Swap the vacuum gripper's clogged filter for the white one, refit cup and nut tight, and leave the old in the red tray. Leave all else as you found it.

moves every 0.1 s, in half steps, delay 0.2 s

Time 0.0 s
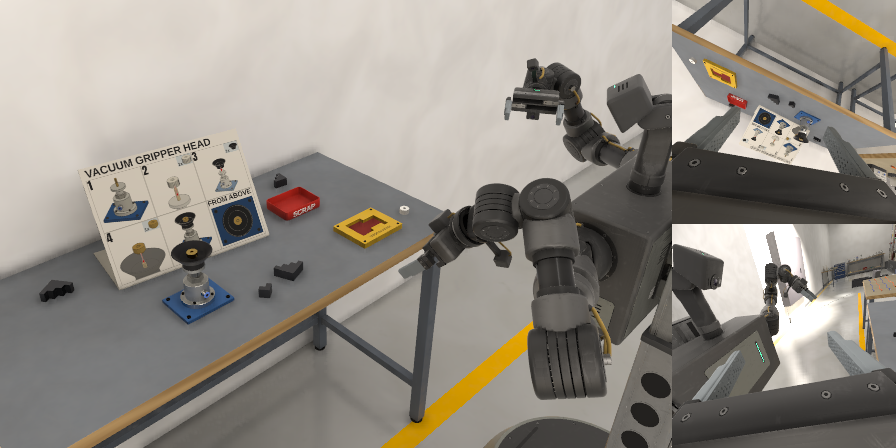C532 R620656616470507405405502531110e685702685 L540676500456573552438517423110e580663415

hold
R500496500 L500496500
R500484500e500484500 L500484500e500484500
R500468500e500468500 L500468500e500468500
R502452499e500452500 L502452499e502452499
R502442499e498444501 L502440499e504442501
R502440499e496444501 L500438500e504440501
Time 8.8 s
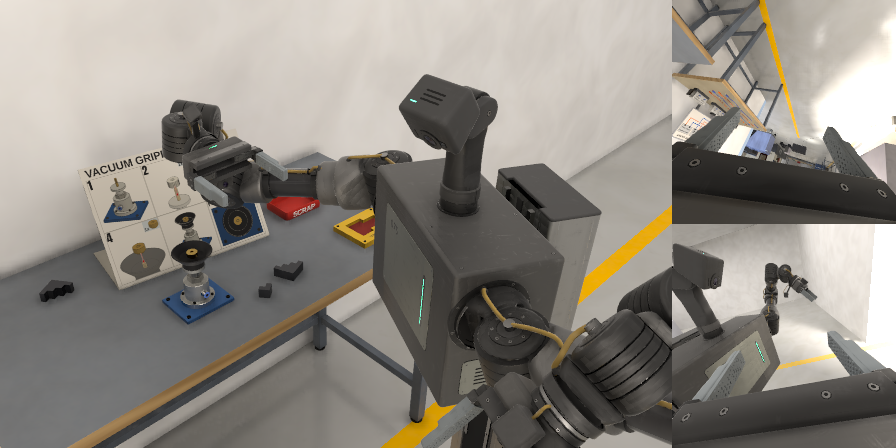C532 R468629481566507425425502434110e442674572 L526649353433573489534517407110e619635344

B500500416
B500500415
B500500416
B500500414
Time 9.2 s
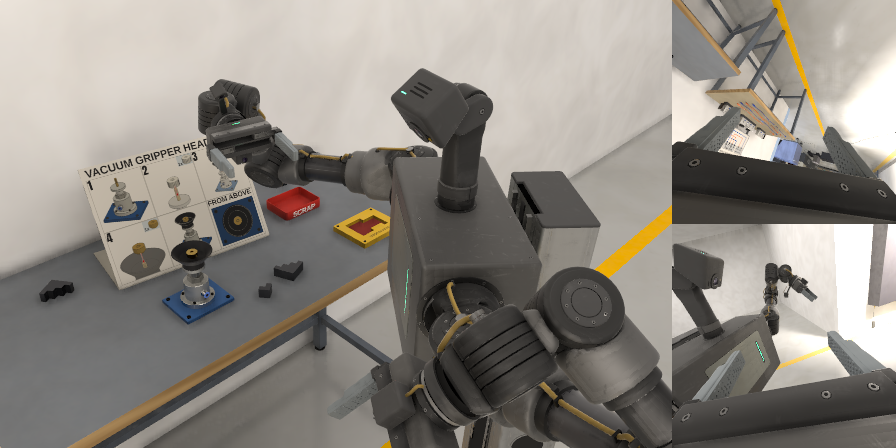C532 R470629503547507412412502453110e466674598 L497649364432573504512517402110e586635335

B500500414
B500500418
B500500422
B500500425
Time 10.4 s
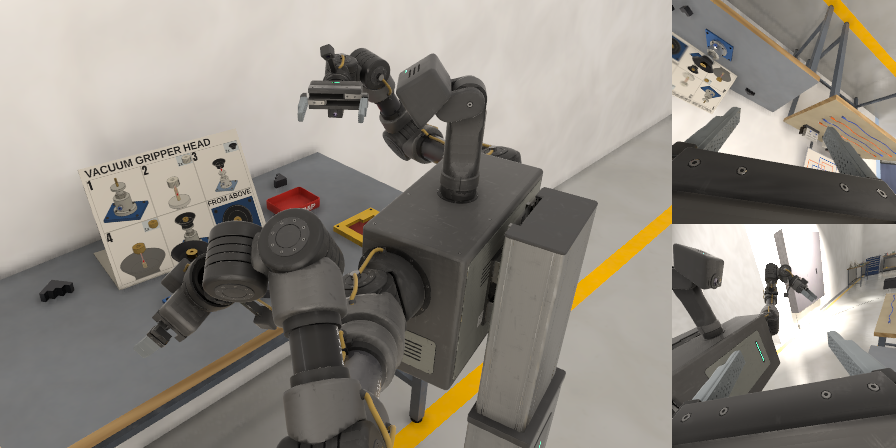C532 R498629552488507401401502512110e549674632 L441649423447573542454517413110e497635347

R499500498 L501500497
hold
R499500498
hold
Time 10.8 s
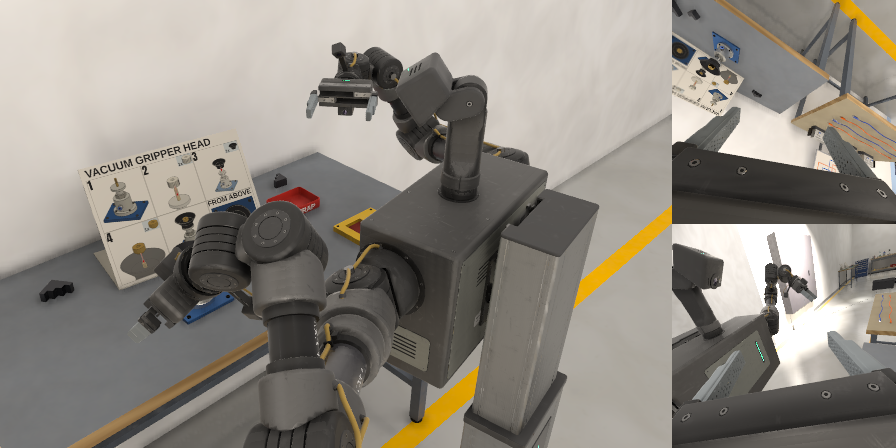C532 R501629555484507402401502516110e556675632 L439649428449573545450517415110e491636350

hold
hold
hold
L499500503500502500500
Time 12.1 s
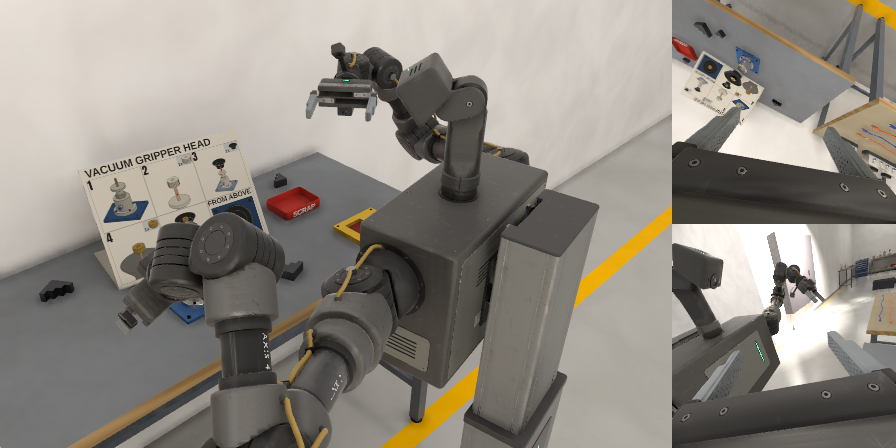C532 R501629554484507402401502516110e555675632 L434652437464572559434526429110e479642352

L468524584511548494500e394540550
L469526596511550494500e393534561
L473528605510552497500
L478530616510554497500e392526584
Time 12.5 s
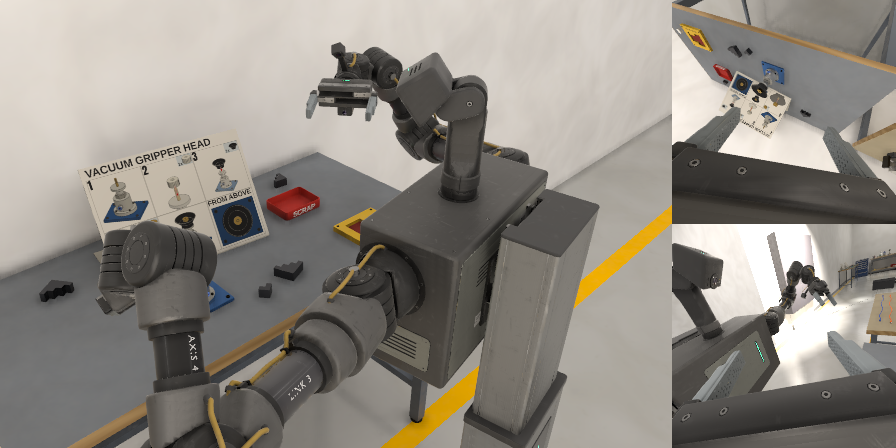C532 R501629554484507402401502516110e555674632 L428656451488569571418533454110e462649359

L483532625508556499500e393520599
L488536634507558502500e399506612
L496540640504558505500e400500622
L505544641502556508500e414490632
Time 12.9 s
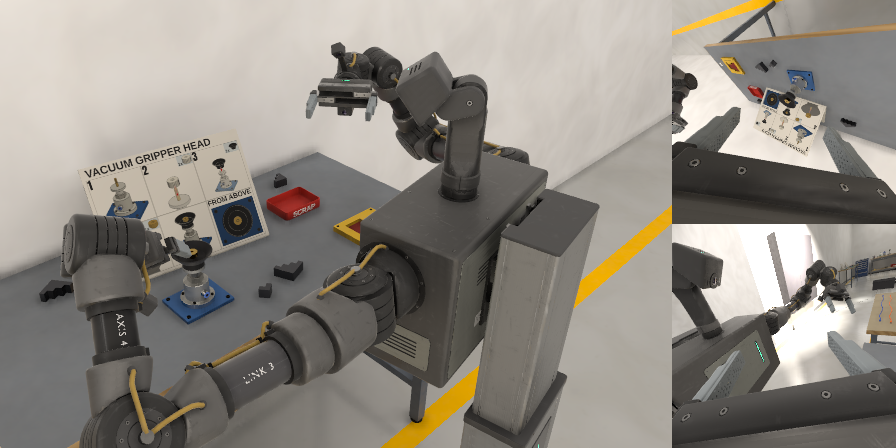C532 R501629554484507402401502516110e556674632 L424662473515565575408537487110e441654375

L514548643499554511500e423482640
L519552641499554515500e435474646
L526556634495554518500e448464653
L528562628494552521500e463458654
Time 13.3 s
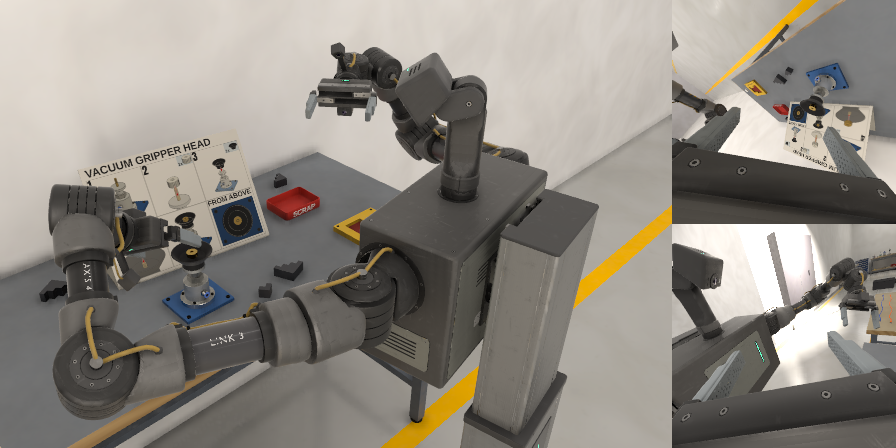C532 R501629554484507402401502516110e555675632 L425671499539566565408532523110e424652399

L529564617491550526500e477450654
L525566605490548528500e493444649
L520562590489546531500e505444643
L512558578489544533500e518442637
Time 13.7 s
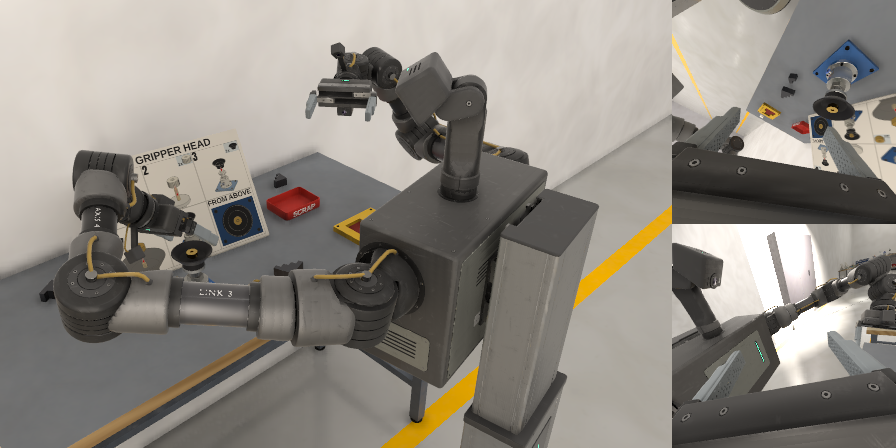C532 R501629554484507402401502516110e555674632 L430683523549574546417522552110e416645429

L505554568488542535500e528442628
L495550558489540537500e538442620
L488540548489536537500e543446610
L481532540489534537500e548450600
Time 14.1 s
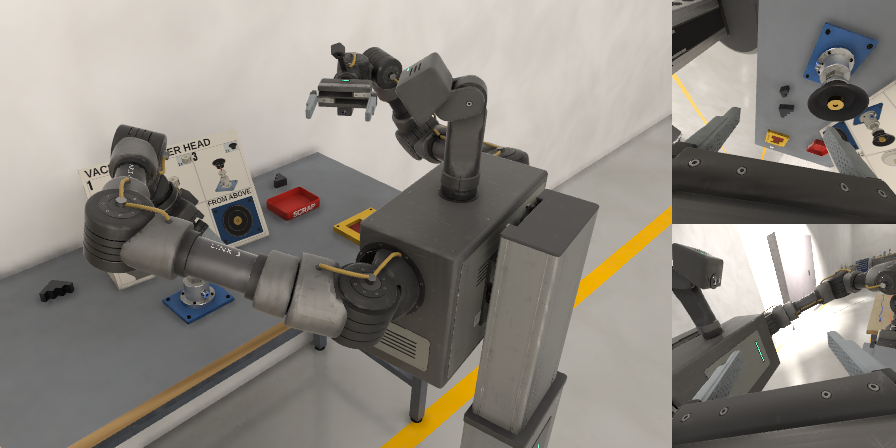C532 R501629554484507402401502516110e555674632 L432694537542587526433511573110e418634455

L475520533489532537500e551454589
L471512528488530535500e553460580
L468504525489528533500e551464570
L469500520491524530500e547470561
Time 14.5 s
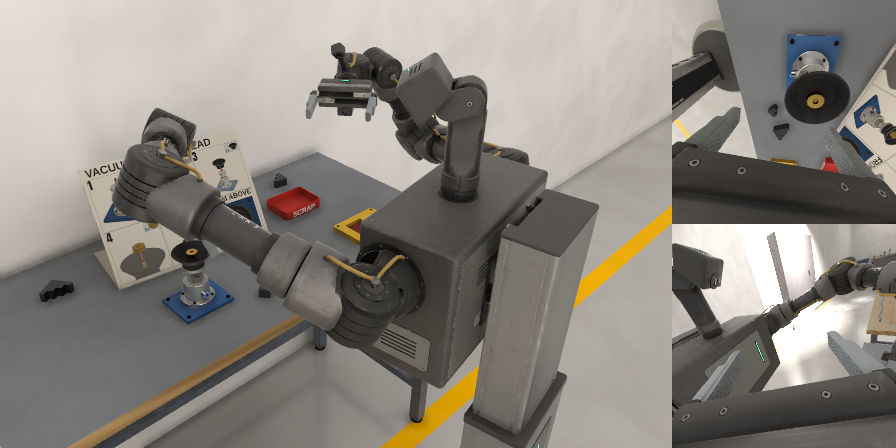C532 R501629554484507402401502516110e555675632 L428699545525596512449503586110e427625475

L472494517491520526500e542474547
L475492514493516523500
L480492510495514518500
L486494509496510514500
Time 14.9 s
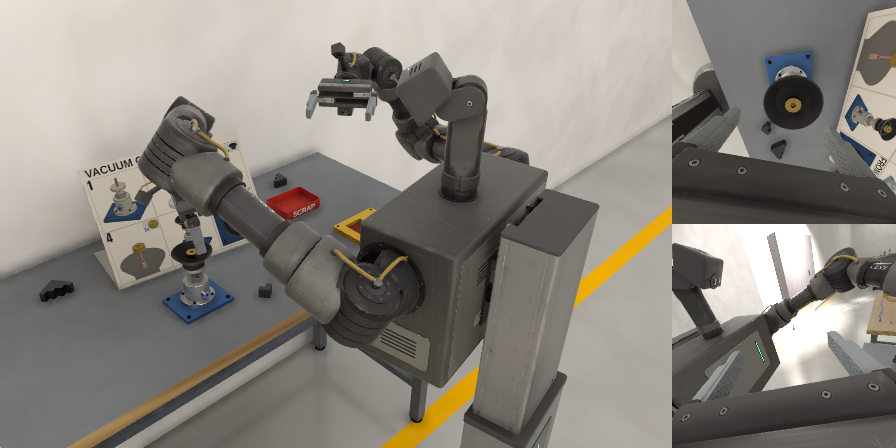C532 R501629554484507401401502516110e555674632 L422699549508600503463501593110e436619487

L489494506499506509500
hold
hold
hold
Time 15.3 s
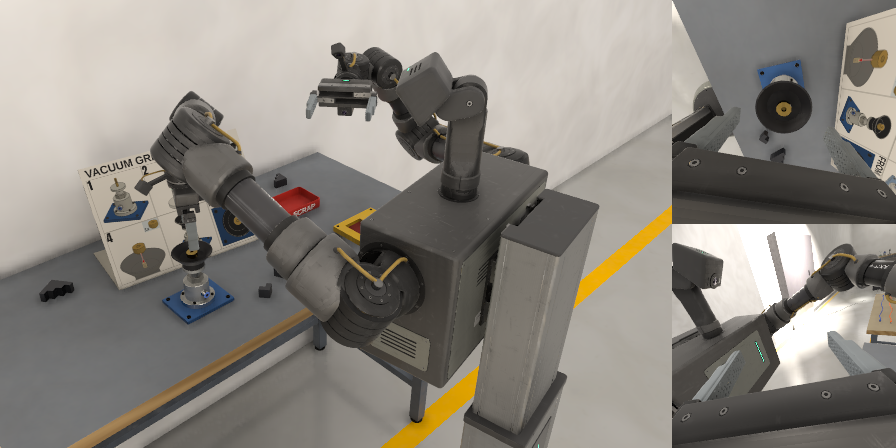C532 R501629554484507402401502516110e555674632 L420698550500600500469500595110e440616491

L499508498500498500460
L499518498500496500460
L499526498500496500460
L499526498500496500460
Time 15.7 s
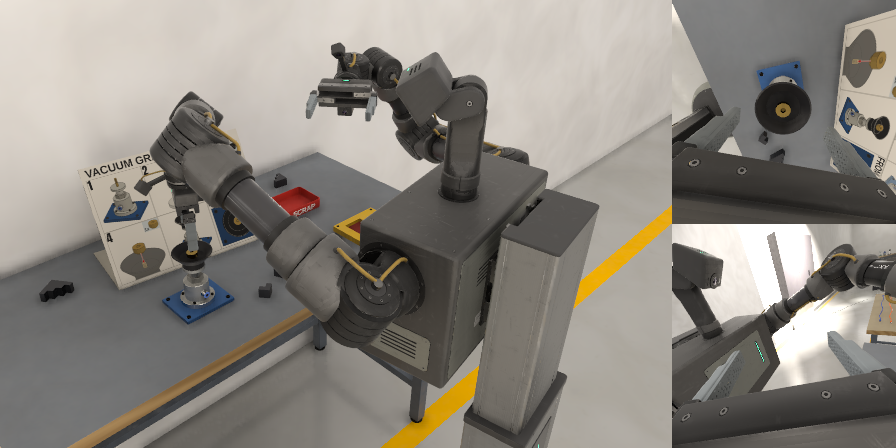C532 R501629554484507402401502516110e555674632 L419699550500600500468500595109e440616491

L499526498500494500460
L499526498500494500461
L500528500
L500530500
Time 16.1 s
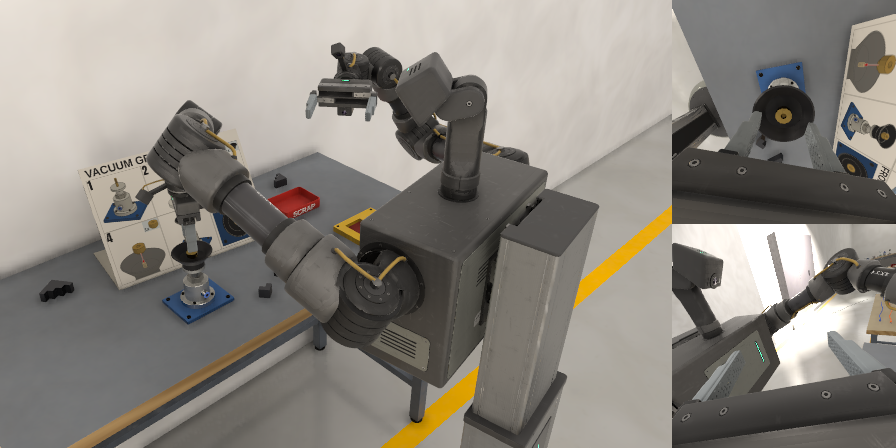C532 R501629554484507402401502516110e555674632 L419704550500600500465500594051e439619491

L500534500
L500532500
L500520500
hold
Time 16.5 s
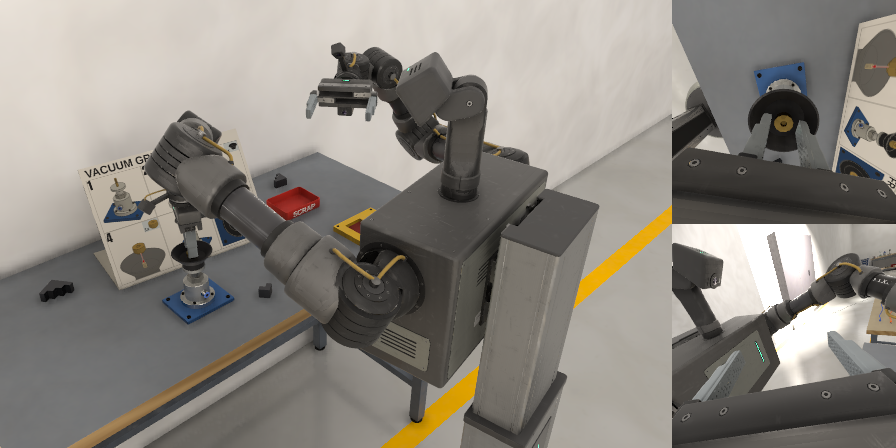C532 R501629554484507402401502516110e555674632 L419710550500600500464500593034e437623492

hold
L500500500500500500479
hold
hold
L500500500
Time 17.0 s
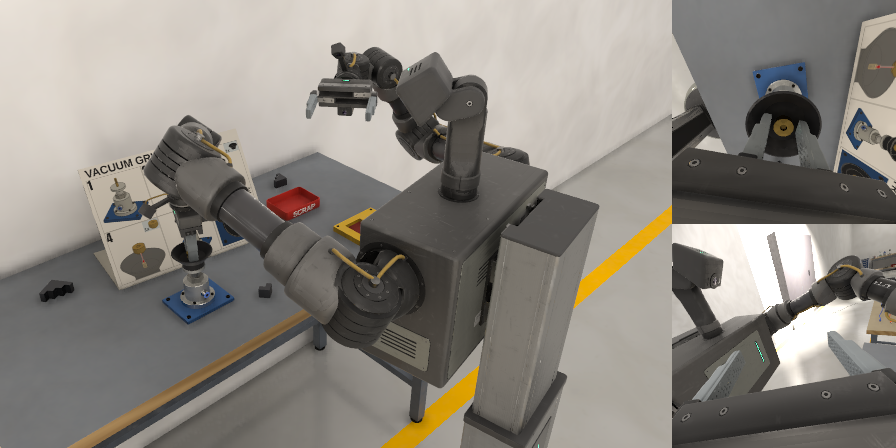C532 R501629554484507402401502516110e555674632 L419711550500600500464500593034e436624492

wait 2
L500500500500456500500
L500500500500412500500
L500498500500380500500
L500498500500376500500e496510499
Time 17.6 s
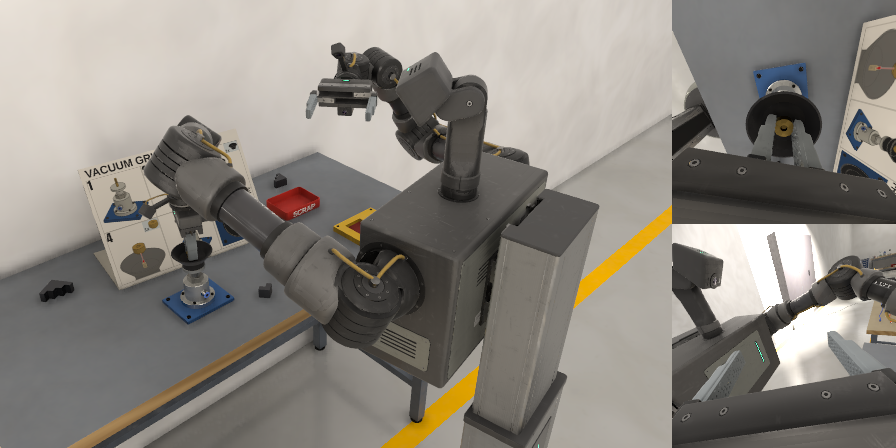C532 R501629554484507402401502516110e555674632 L419711550500600500458500591022e436625492

L498498501500378500500e502498499
L498498501500376500500e503496501
L498498501500376500500e502496499
L498498501500376500500e502496499
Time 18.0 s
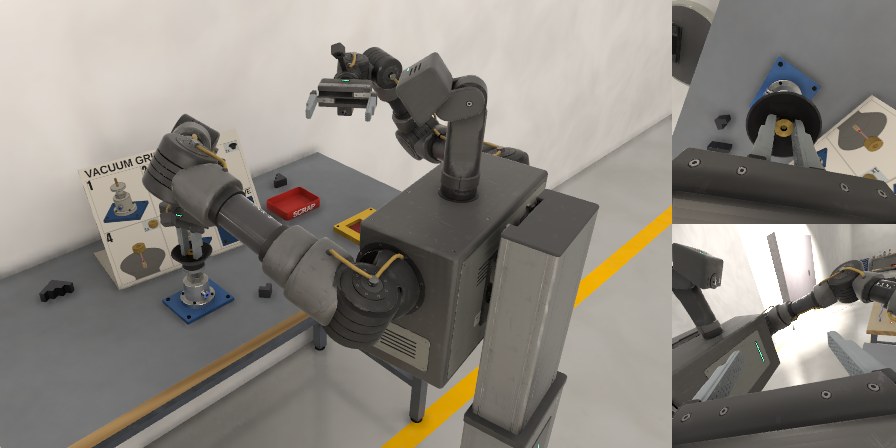C532 R501629554484507402401502516110e555675632 L419711550500600500406500535022e435627492

L498498501500378500500e502498499
L498498501500376500500e500500500
L496498501500376500500e500500500
L496496501501376502500e500498500
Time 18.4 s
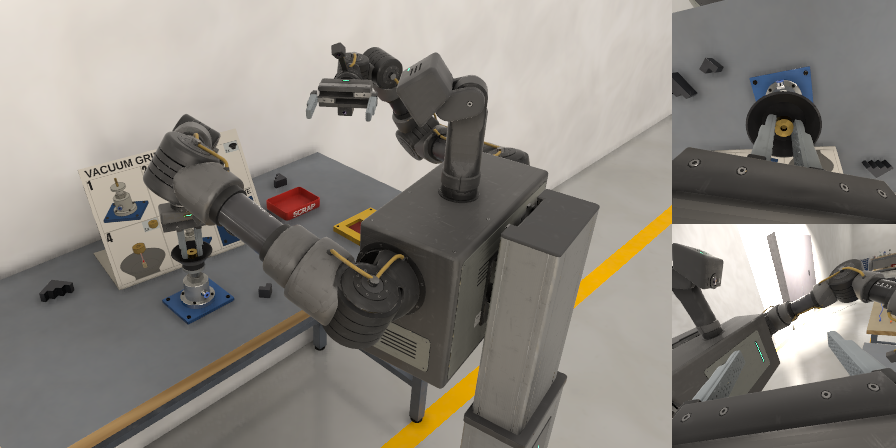C532 R501629554484507402401502516110e555675632 L420711550500600500410500457022e435627492

L496496501501378502500e502496499
L496496501501378502500e502496499
L496496501501376502500e500500500
L496496499501374502500e500498500
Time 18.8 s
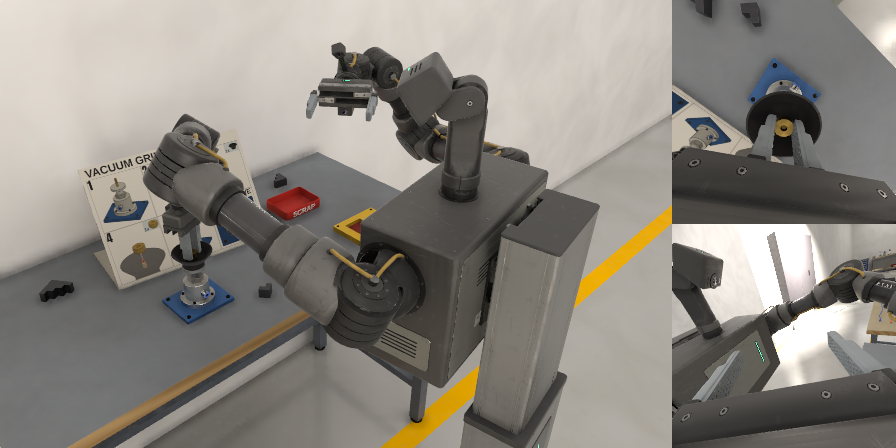C532 R501629554484507402401502516110e556674632 L420711550501600500469500405022e435627492

L496496499501376502500e502494499
L496496499500378500500e502496499
L496496499500378500500e503496501
L497494499500376500500e503496501
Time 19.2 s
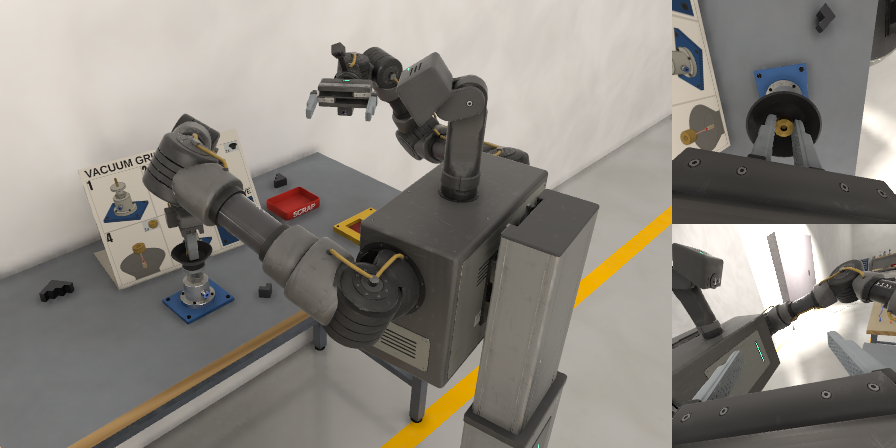C532 R501629554484507402401502516110e555674632 L420711550500600500547500412022e435627492

L497494499500376500500e501498502
L497494499500378500500e503494501
L497494499500378500500
L497494499500376500500e503496501
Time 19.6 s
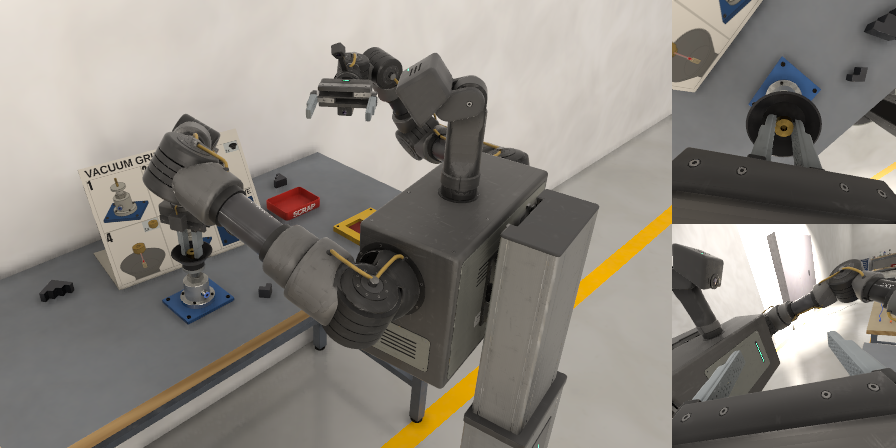C532 R501629554484507402401502516110e555675632 L420711550500600500596500472022e435627492

L497494499500376500500e503494501
L497494499500384500500
L499494498500416500500
L499494498500454500515
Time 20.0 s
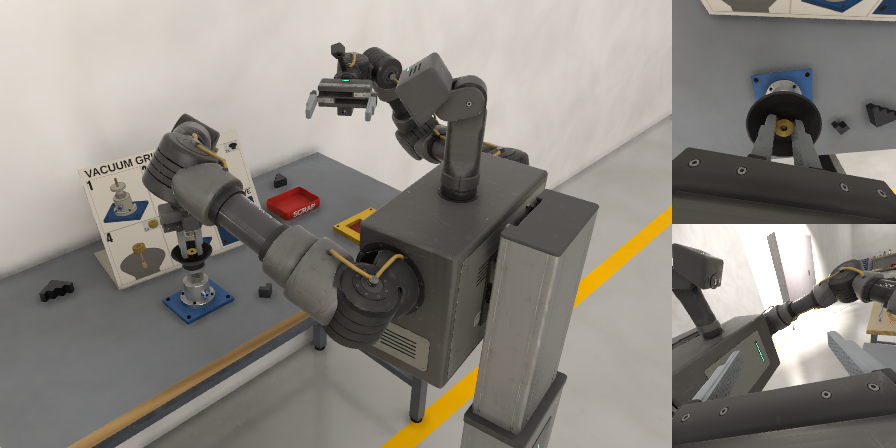C532 R501629554484507402401502516110e555674632 L419711550500600500587500550022e435627492

L499494498500482500509
hold
hold
L502500499500510500504
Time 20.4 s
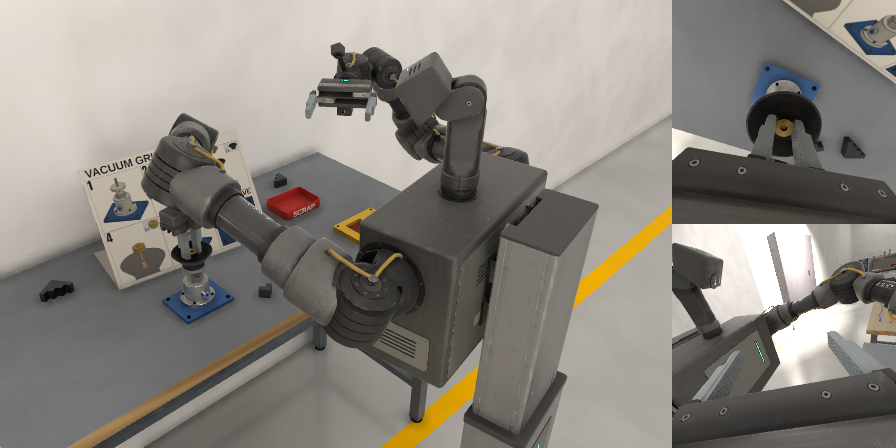C532 R501629554484507402401502516110e555674632 L419711550500600500561500580025e434629491

L500502500500548500500e509484503
L500500500500592500500
L500500500500620500500
L502498499500626500500
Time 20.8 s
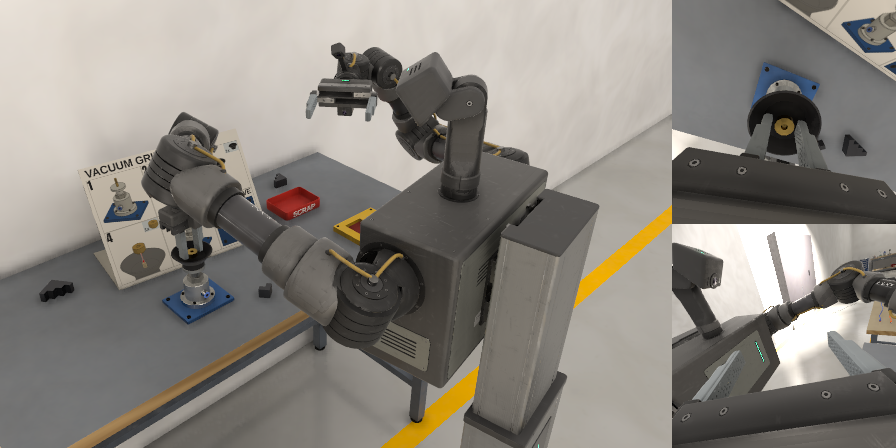C532 R501629554484507402401502516110e555675632 L419711550500600500568500573034e435627491

L499500498498628501500
L499500498498628501500e509484503
L500500500500628500500e503494501
L500500500500628500500e497502497
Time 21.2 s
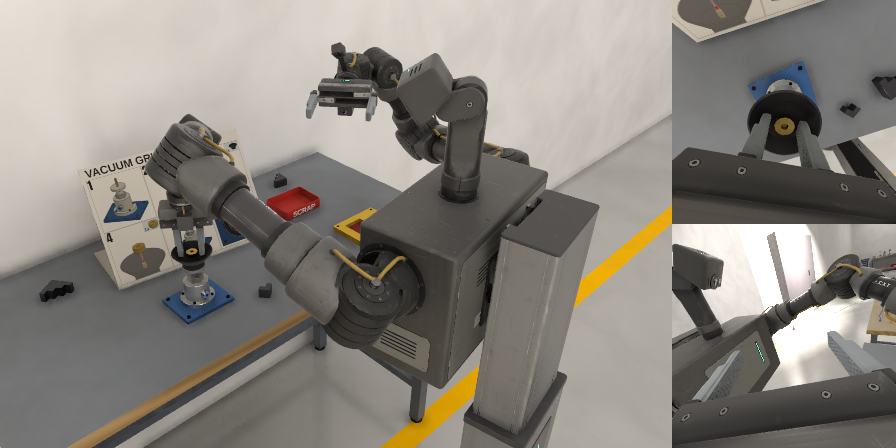C532 R501629554484507402401502516110e555675632 L419710550500600500600500502035e437623492

L500502500500630500500
L499502498500628500500e500500500
L500500500500628500500e499500498
L500500500500628500500e495506497
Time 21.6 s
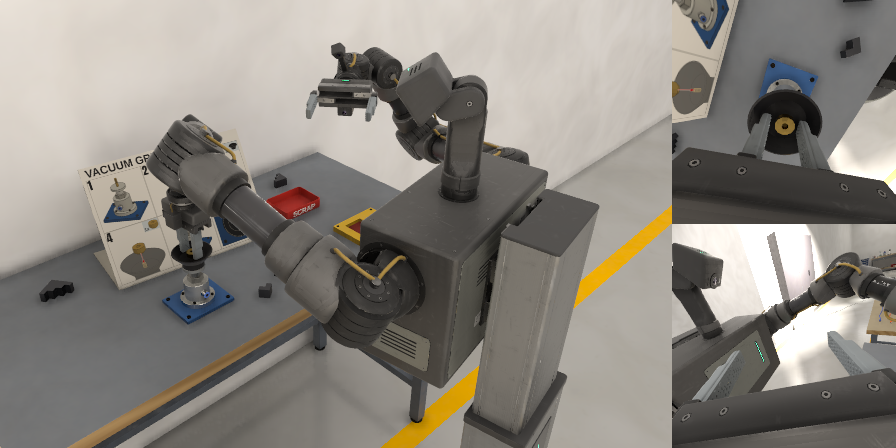C532 R501629554484507402401502516110e555675632 L419711550500600500569500427035e438622492

L500500500500630500500e497504499
L500500500500630500500
L500500500500628500500e502496499
L502498499500628500500e500500500
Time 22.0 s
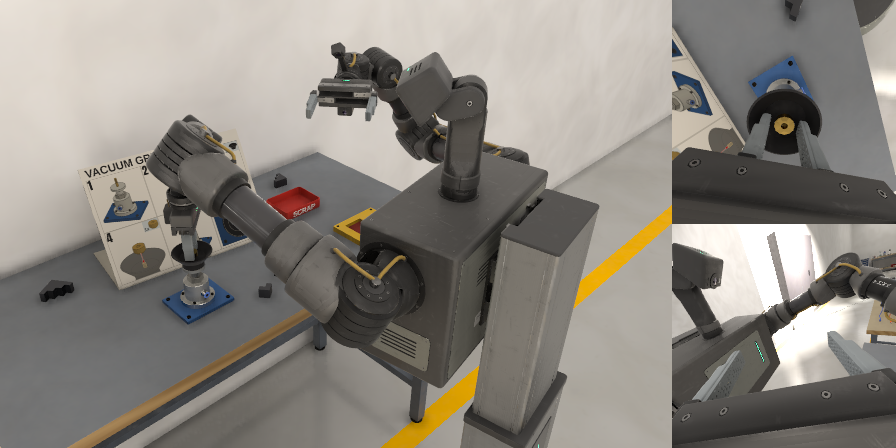C532 R501629554484507402401502516110e555674632 L419711550500600500492500400035e438622492

L502500499500628500500
L500502500500628500500e501498497
L500500500500630500500e499500498
L500500500500628500500e495506497
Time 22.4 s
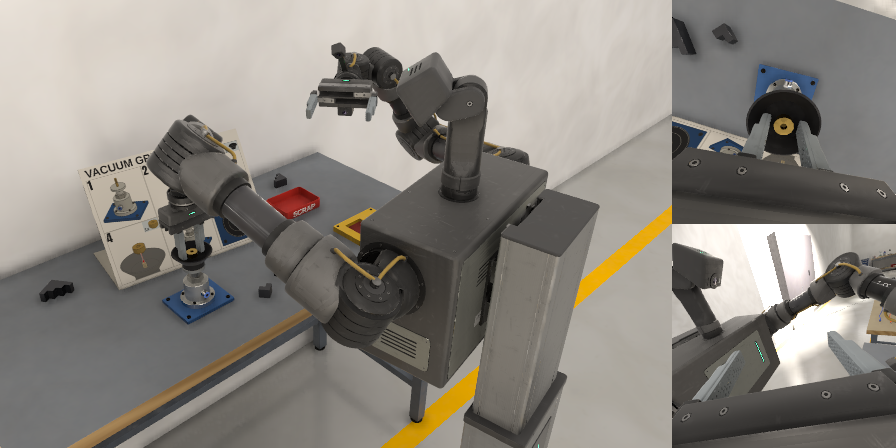C532 R501629554484507402401502516110e555675632 L419711550500600500421500439035e438622492

L499500498500630500500e497502499
L499502498500630500500e500500500
L500500500500628500500e500500500
L500500500500628500500e500500500
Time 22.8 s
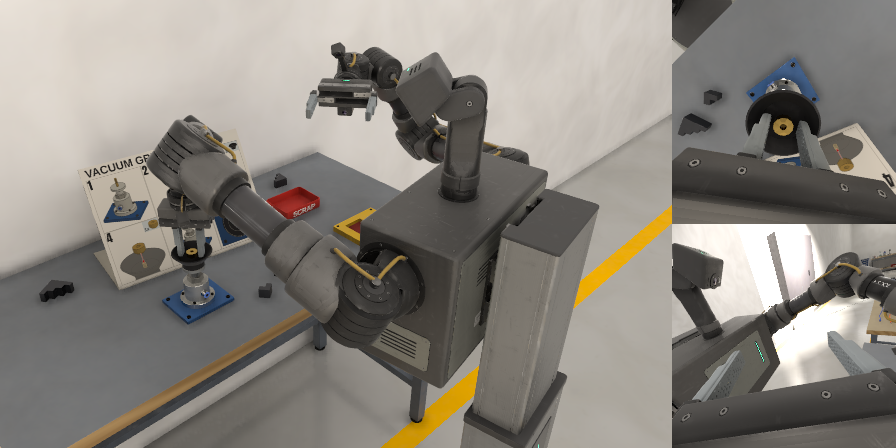C532 R501629554484507402401502516110e555674632 L419711550500600500402500518035e438622492

L500500500500628500500e503496501
L499500498500622500500
L500498500500594500500
L500498500500560500500
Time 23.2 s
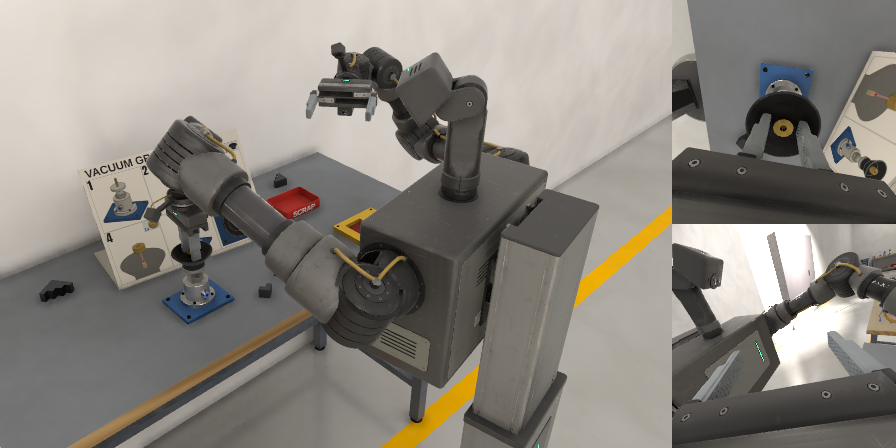C532 R501629554484507402401502516110e555675632 L419711550500600500448500585035e438622492

L502500499500528500500
hold
hold
L500500500500498500478
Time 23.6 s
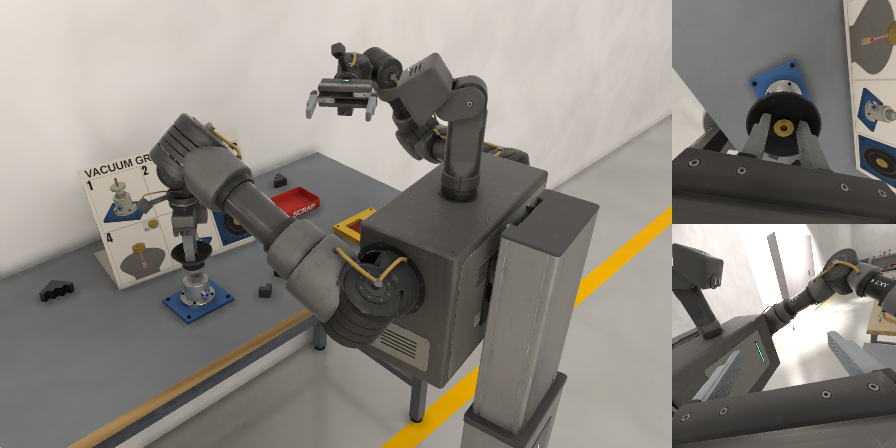C532 R501629554484507402401502516110e555675632 L419711550500600500492500600035e439619492

L500500500
hold
hold
hold
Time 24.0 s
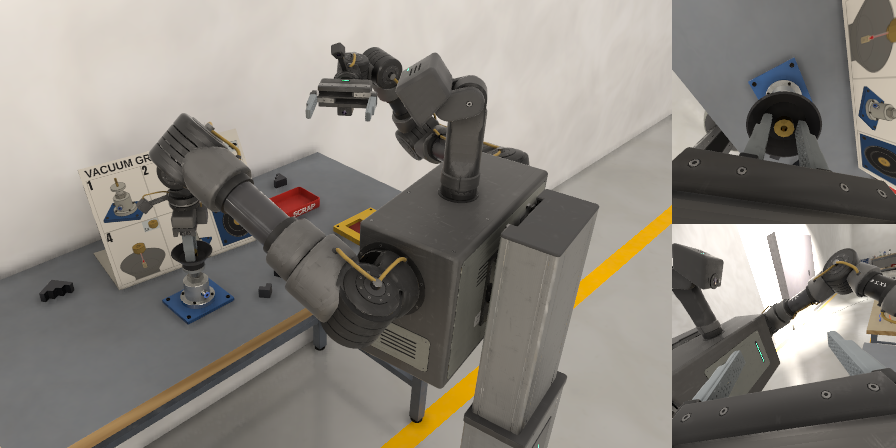C532 R501629554484507402401502516110e555675632 L419711550500600500492500600025e439619492

hold
L500500500500454500500
L500498500500408500500
L500498500500376500500
L500498500500370500500
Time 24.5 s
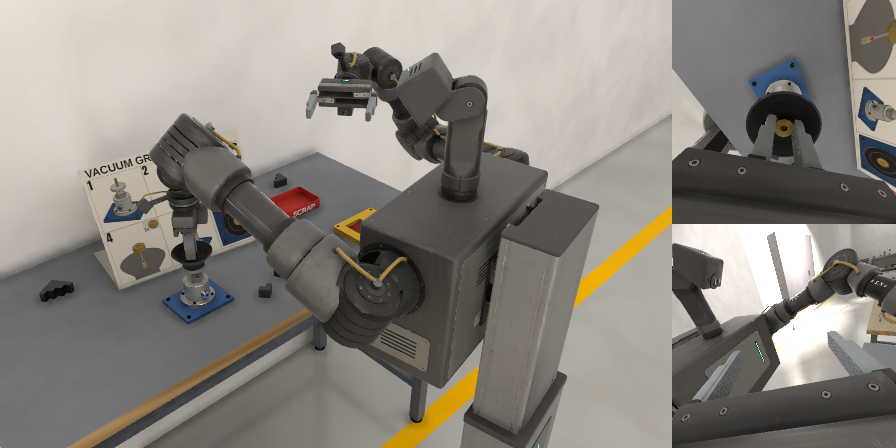C532 R501629554484507402401502516110e555675632 L419711550500600500485500599022e439620492

L500498500500372500500
L500498500500372500500
L498498501500372500500e493516498
L498498501502370499500e498502501
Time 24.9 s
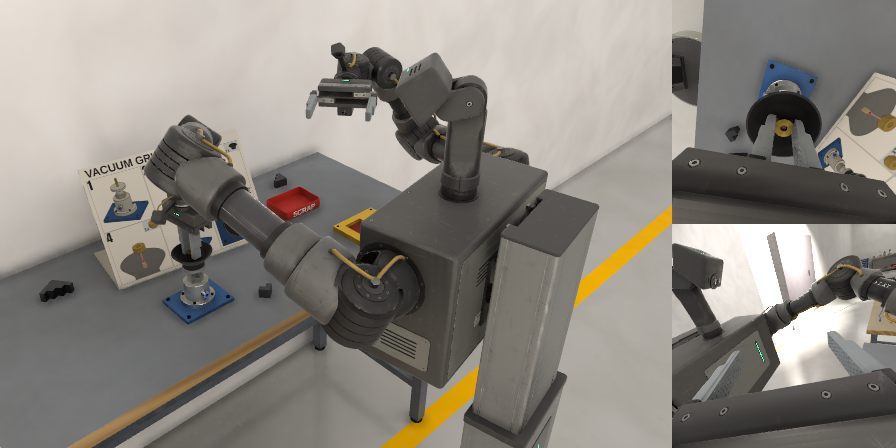C532 R501629554484507402401502516110e555675632 L419711550500600500417500556022e436625492

L498498501502372499500
L498496501500372500500e500500500
L498496501500372500500e502496499
L498496501500370500500e502496499
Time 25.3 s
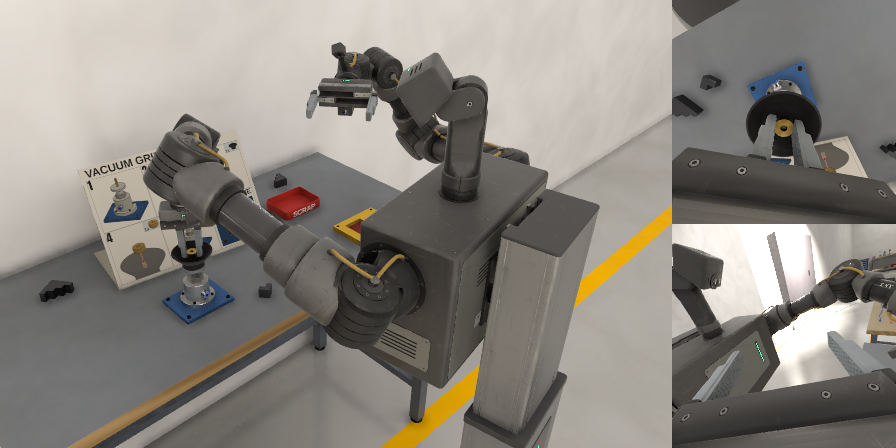C532 R501629554484507402401502516110e555674632 L420711550500600500403500476022e435627492

L496496501501370502500e501496497
L496496501501372502500e502496499
L496496499501370502500e504490499
L496496499501370502500
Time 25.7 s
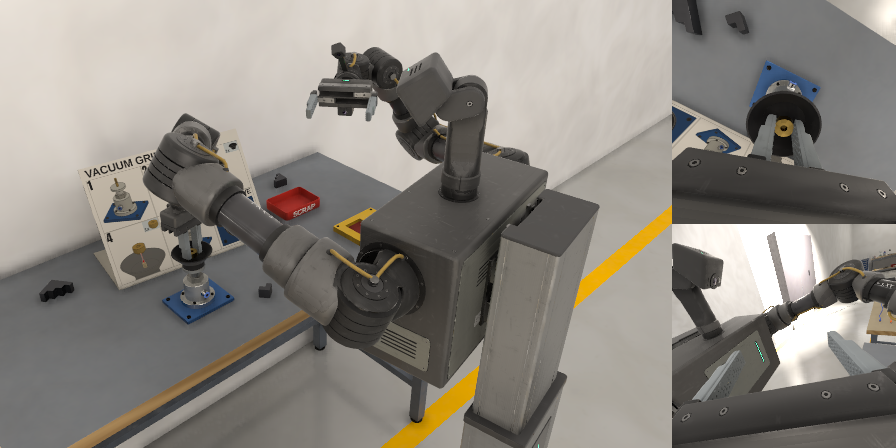C532 R501629554484507402401502516110e555675632 L420711550500600500452500412022e435627492

L496496499501372502500e502494499
L496494499500372500500e502494499
L496494499500372500500e502496499
L496494499500370500500e502496499
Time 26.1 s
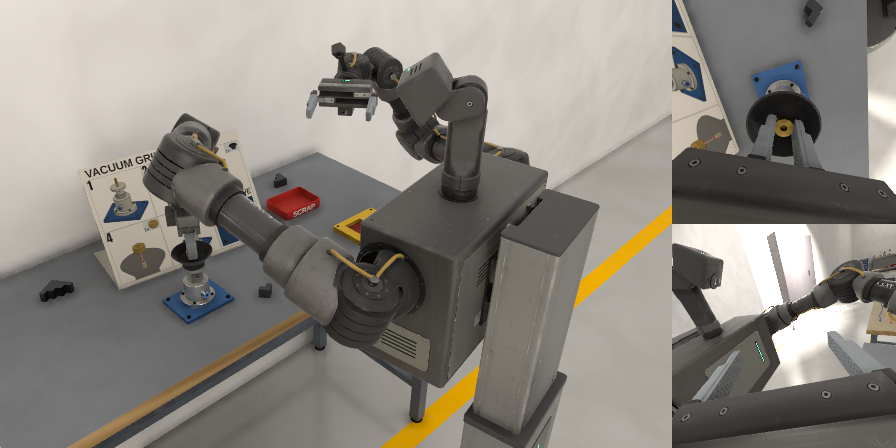C532 R501629554484507402401502516110e555675632 L420711550500600500534500406022e435627492

L497494499500372500500e502494499
L497494497500372500500e500498500
L497494497500370500500e500498500
L497494497500370500500e503496501
